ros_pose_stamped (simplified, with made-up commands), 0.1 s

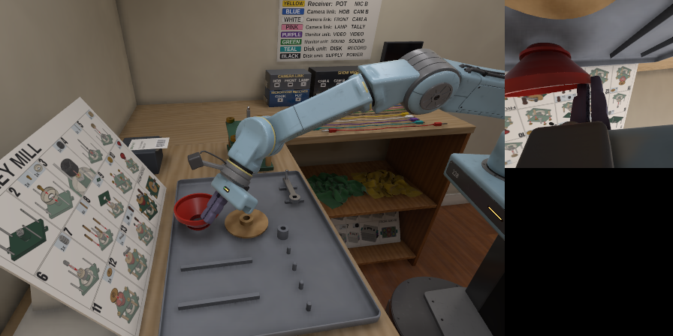R 841 262 69, 51 46 -73, -66 75 0, 3. Camera 710 713 451, 8 -86 -50, -100 -9 0
pose: {position: {x: 0.8405, y: 0.2622, z: 0.0687}, orientation: {x: -0.331, y: 0.869, z: 0.131, w: 0.344}}
gripper: {position: 0.0028}

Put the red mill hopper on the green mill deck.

pose: {position: {x: 0.8355, y: 0.2379, z: 0.0911}, orientation: {x: -0.331, y: 0.869, z: 0.131, w: 0.344}}
gripper: {position: 0.0006}
